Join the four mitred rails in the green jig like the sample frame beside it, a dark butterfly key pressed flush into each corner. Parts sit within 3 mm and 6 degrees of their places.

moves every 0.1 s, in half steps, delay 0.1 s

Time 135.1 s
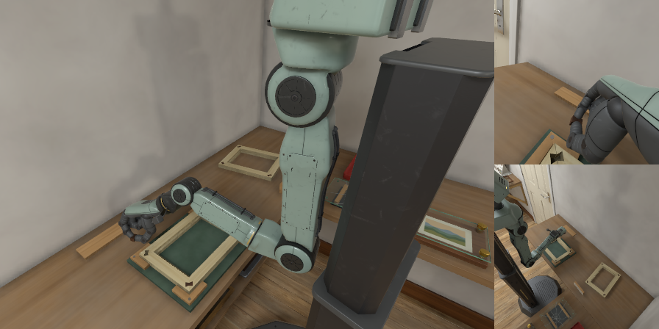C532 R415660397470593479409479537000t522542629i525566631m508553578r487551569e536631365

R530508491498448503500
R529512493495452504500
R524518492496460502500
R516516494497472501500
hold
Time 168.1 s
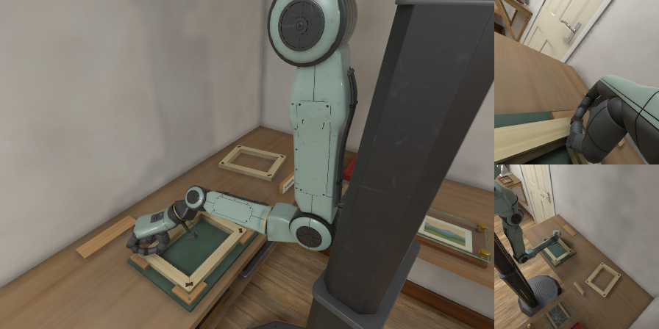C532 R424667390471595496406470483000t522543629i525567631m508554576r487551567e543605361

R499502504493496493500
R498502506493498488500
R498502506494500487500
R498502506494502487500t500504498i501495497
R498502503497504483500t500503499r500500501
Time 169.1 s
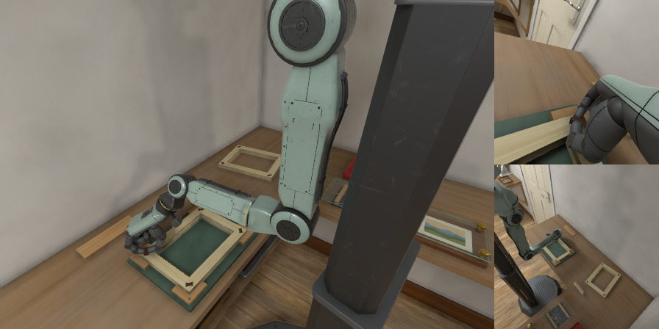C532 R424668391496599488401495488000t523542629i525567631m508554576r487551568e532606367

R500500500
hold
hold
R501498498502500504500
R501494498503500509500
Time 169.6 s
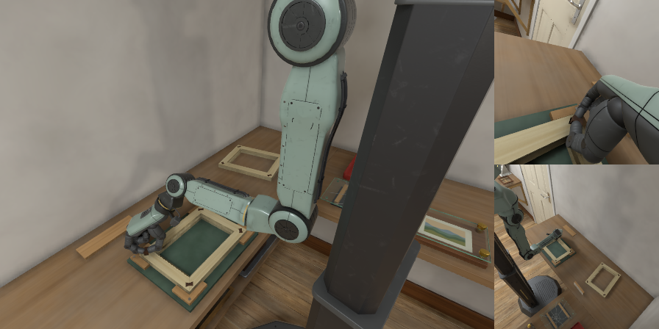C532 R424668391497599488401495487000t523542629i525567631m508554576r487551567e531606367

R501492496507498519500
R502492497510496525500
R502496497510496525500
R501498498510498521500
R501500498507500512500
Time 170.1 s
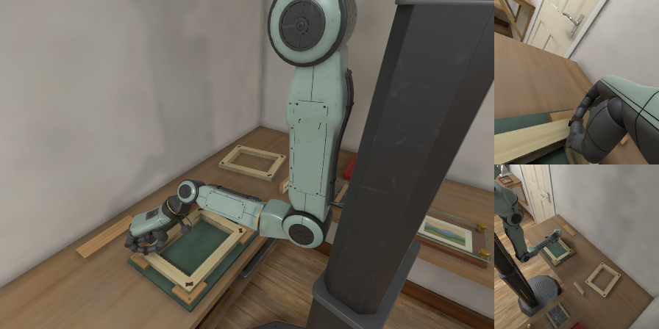C532 R424666390478598495404478484000t523542629i525567631m508554576r487551567e539606363

hold
hold
hold
R503498509494500491500t500507497i502492496
R507496519488502482500t500508497
R507498526483504479500i502491495
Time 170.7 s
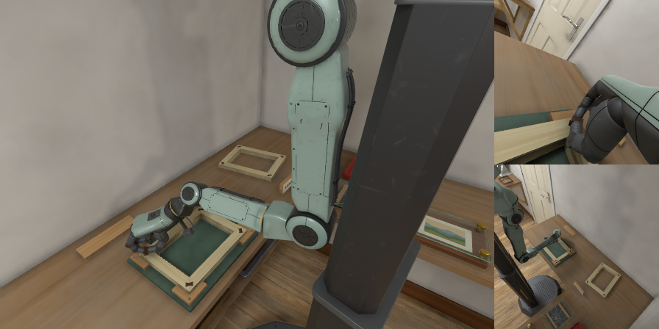C532 R424666391478597496404477484000t523542629i525566631m508554576r487551567e540605363

R507504529483504479500t500506498i501494497m500500499
R508504524486504481500t500507497i500493496
R506504516492504487500t500504498i500495497
R504502508497502493500m500500501r500500501
hold
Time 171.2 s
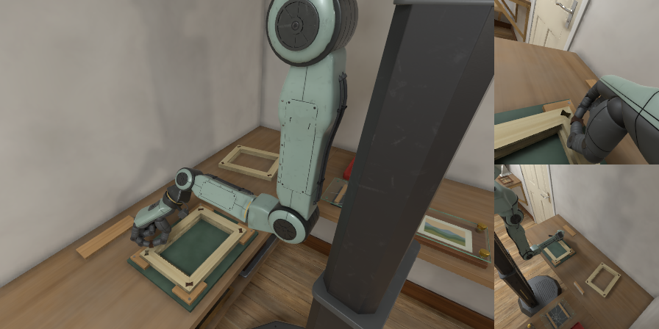C532 R427666397494598483401492490000t522542629i525566631m508554575r487551567e531606367

Ri501496498m500500502
hold
hold
R500502500
R500504500
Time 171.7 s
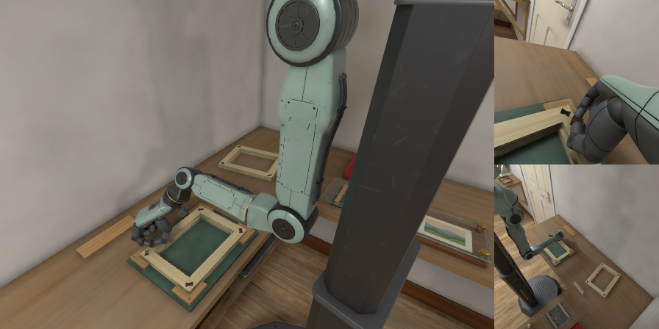C532 R427667397495598483401493490000t522542629i525566631m508554577r487551568e531606367

R500504500
hold
R500502500
hold
hold
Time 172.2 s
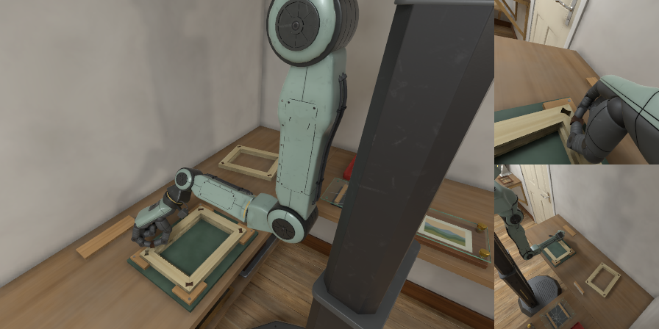C532 R427667397495598483401493490000t522542629i525566631m508554577r487551568e531606367

hold
Rt500502499i500498499
Rt501500500i500499500
Rt500499500i500501500
Rt500499500
Rt500499500i500502500
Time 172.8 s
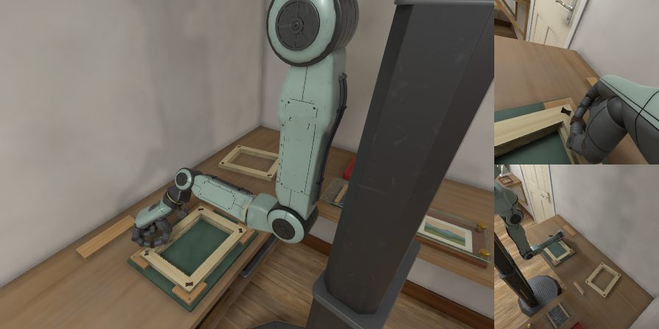C532 R427667397495598483401493490000t522541629i525567631m508554577r487551568e531606367

Rt500498500
Rt500495500i500505500m500500501
Ri499507500m500499506r500498505
Rt500498500m500498508r500497508
Rt500501500m500499508r500497508
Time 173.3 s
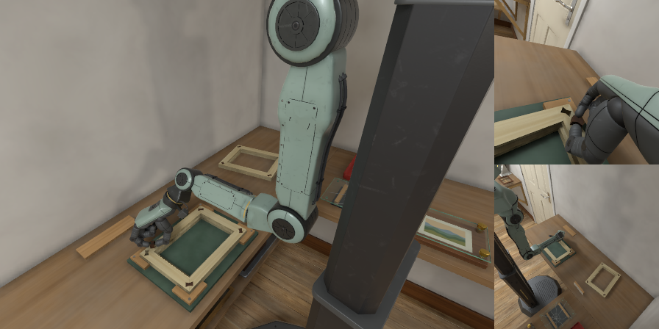C532 R427667397495598483401493490008t522536629i524574631m508553581r487550571e531606367

Rm500500506r500499506
Ri500500499
Rr500500502
R499498502m500500501
R499496502r500500501
hold
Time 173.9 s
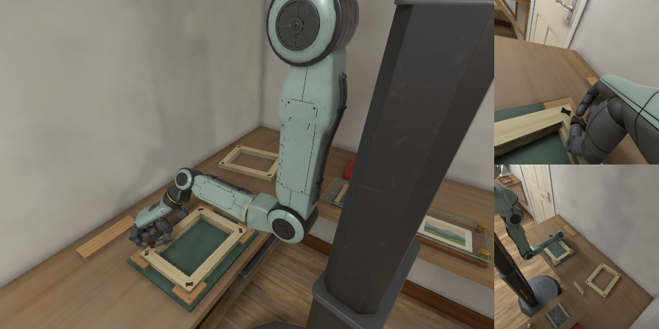C532 R427667397495598483401493490007t522538629i524575630m508553589r487548579e531606367

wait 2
Rt500503500i500497500
Rt500504500i500495500
hold
Rt501503500i501495500
Rt501503500i501495500
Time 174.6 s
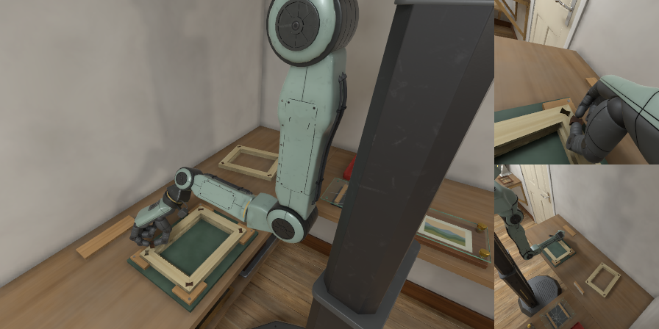C532 R427667397495598483401493490002t522541629i524571630m508552589r487548580e531606367

Rt500503500i500495500
Rt500499499i500500499
Rt500501498i500498498m500500499r500500499
Rt501504497i501496497m500500496r500500496
Rt501505498i501495498
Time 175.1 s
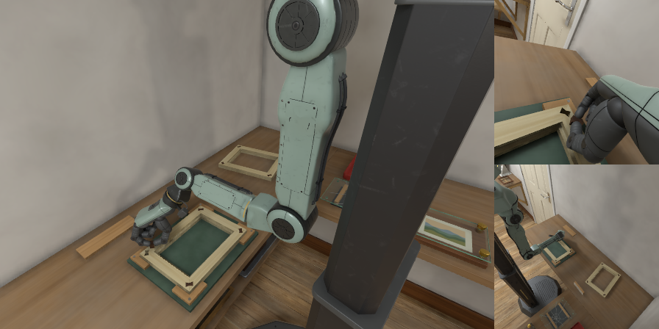C532 R427667397495598483401493490000t522542629i525568630m508553589r487548580e531606367

Rt501506498i501495498m500500496r500500496
Rm500500496r500500497
Ri501494498m500500496r500500497
Rt500507497m500500496r500501497
Ri501494497m500500496r500501497
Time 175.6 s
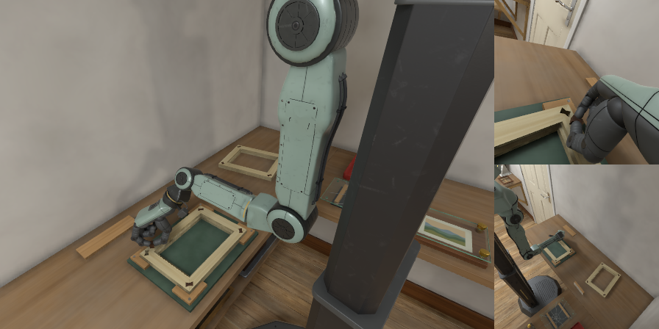C532 R427667397495598483401493490000t523543629i525567630m508553582r487548574e531606367

Rm500500496r500501497
Rt501507497m500500497r500501497
R500498500m500501498
R500494500
R497492493502498504500m500501499r500502499
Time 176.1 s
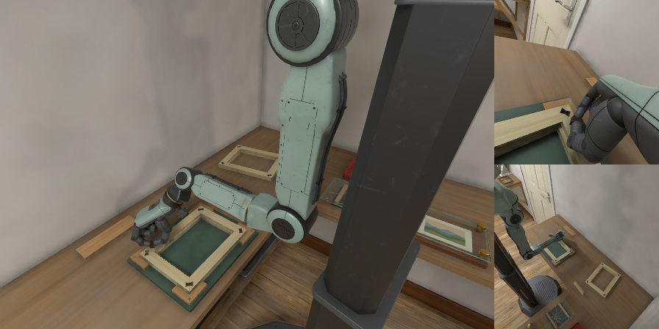C532 R427667397495598483401493490000t522543629i525567631m508553577r487550569e531606367

R496490485504496512500
R492492476508494520500
R490498472511494524500
R490502475509494523500
R494504484506496516500
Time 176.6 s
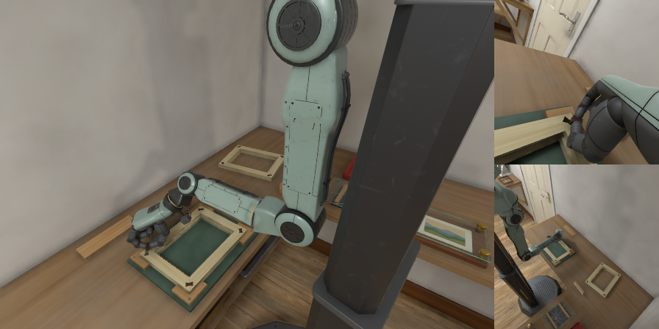C532 R425665393483598488403481485000t522543629i525567631m508554576r487552568e536606364

R498506492503498509500
hold
hold
hold
R501502498
R499504497
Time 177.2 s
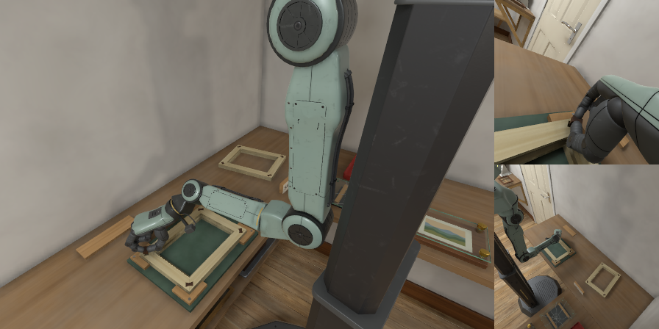C532 R424666391475596491405473483000t522543629i525567631m508554576r487552568e539606363

R498506499
R500506500
R502502501499500502500
R503500499498500503500
R504502498498500503500
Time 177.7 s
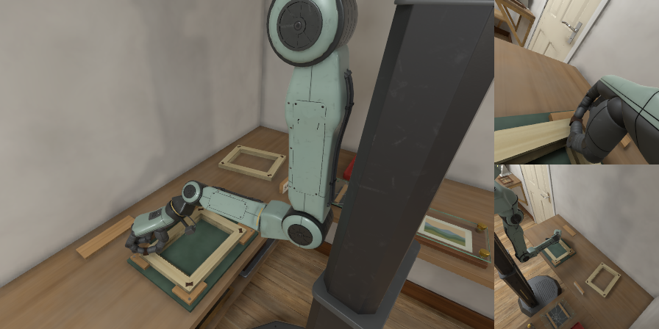C532 R424667390474596490405473483000t522543629i525567631m508554576r487552568e539606363

R504502498498500503500
R502502501493500500500
R503502502487500498500
R502502504485498497500
R499502504486498496500
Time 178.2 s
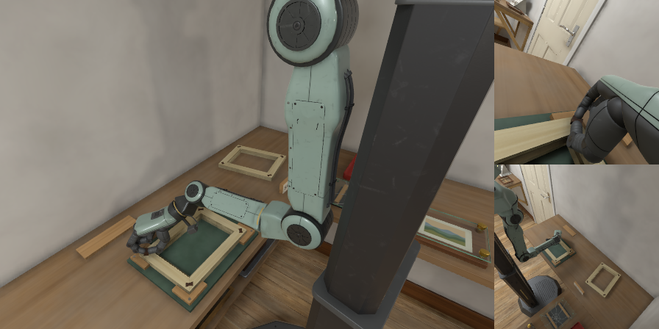C532 R424667390473595484406471485000t522543628i525567631m508554576r487552568e538606363

Rt501505498r500500499
hold
Ri501493496
hold
hold
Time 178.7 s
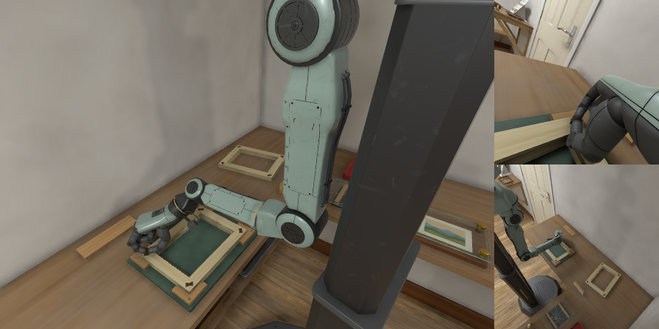C532 R425667390475594478405472486000t523543628i525568631m508554576r487552567e536606364

R500500500501502498500
R502502501502502497500
R500502500503502492500i501494497
R499502502502504489500t500504499
R499502502503504488500
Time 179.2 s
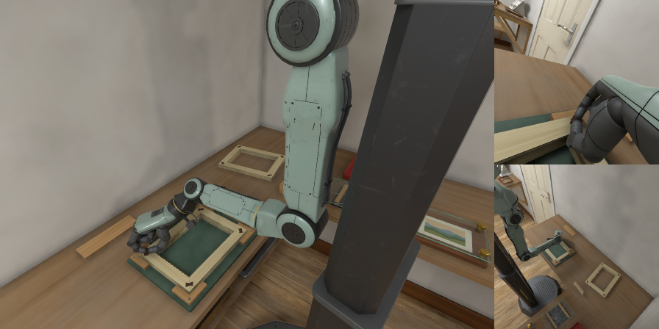C532 R425667390478595480404475486000t523543628i525568631m508554576r487552567e536606364

R499500502504502486500t500503499i501494497
R497500501504502483500t500504499
R497502501503504485500t500505498i501493496
R499502502501502491500t501506497
R501500503501500496500
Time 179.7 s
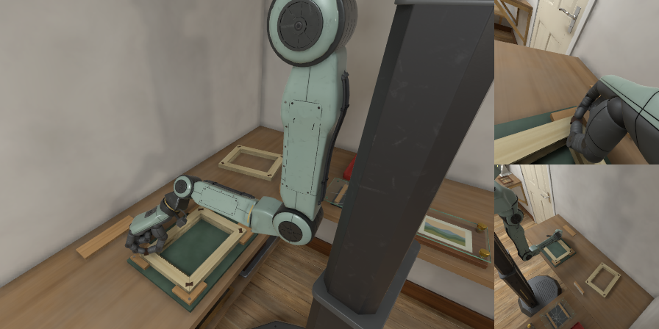C532 R425668390490598483401488489000t522543629i525567631m508554576r487552567e534606366

hold
hold
R499500502500500493500
R497502501500502486500
R497502501500502486500
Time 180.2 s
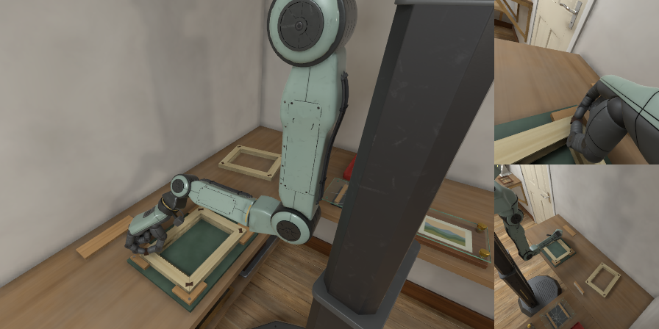C532 R425668390495599484401493489000t522543629i524568631m508554576r487552567e532606367

R497500501499502487500
R497500501497500491500
R499500502495500497500
R499500502
R499500502499500504500
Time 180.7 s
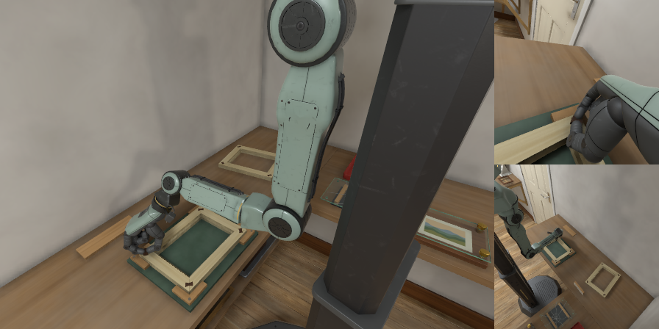C532 R424668390504598482401502490000t523543628i525568631m508554576r487552567e528606369

R500500500501500510500
R502500501501500513500
R502502501501500510500
R500502500500500507500
hold
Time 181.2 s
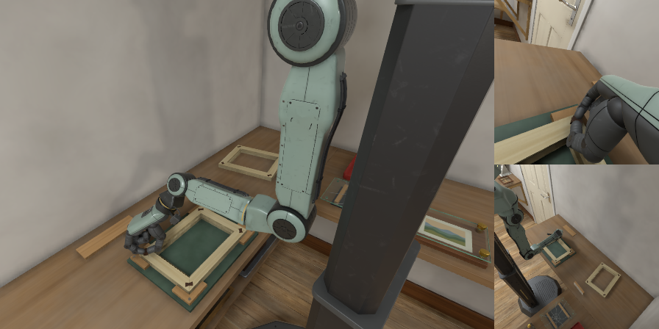C532 R424668390497598482401495490000t523543628i525567631m508554576r487552567e531606368

R500500500502500501500
Rt500503499i501495497
Rt500504499i501494497
Rt500503499i501496498
Rt500501499i500499499
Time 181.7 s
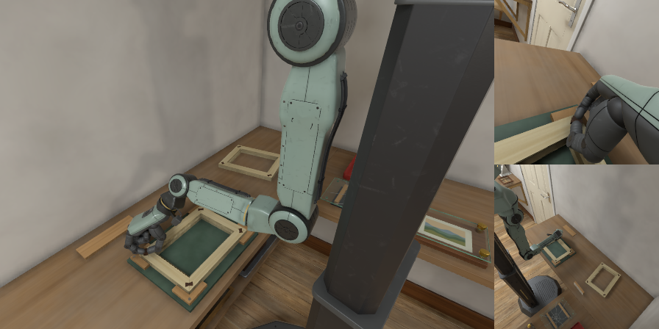C532 R424668390495598483401493490000t523543629i525567631m508554576r487552567e532606367

Rt500499500i500501500
R500498500
R500496500t500499500i500501500
R500496500t500499500i500501500
R500496500t500496500i499503500
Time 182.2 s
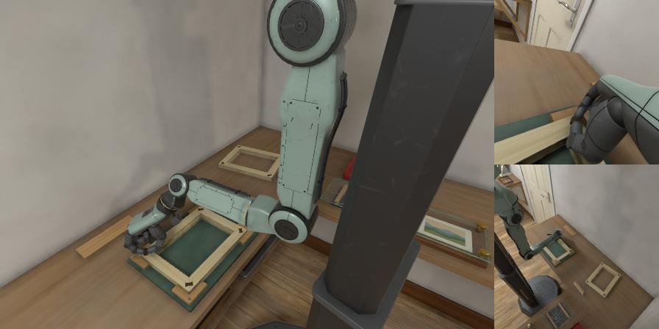C532 R424668390495598483401493490000t522542629i524568631m508554576r487552567e532606367

Rt500493500i499508500m500499504r500498504
Rt500495500m500500507r500497507
Rm500500507r500497508
Rm500500507r500499507
Rt500499500i500502500m499499506r500500505
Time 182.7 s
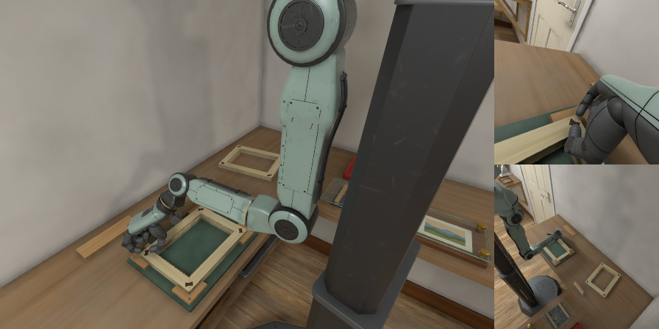C532 R424667390495598483401493490010t522536628i523576631m508554582r487549574e532606367

R500496500t500496500i500504499m499499505r500500504
R503492499
R512486501507500497500i499503500
R522482503514500493500
R529488503518502491500
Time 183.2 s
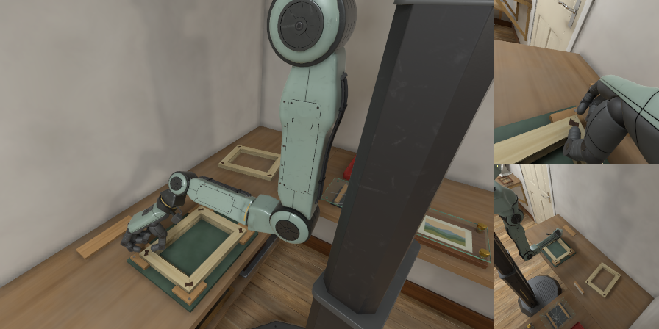C532 R425665391496599485401494490015t522532628i523581630m507552589r487548579e533606367

R528498502518502491500
R519502500512500493500
Rm500500501
hold
hold
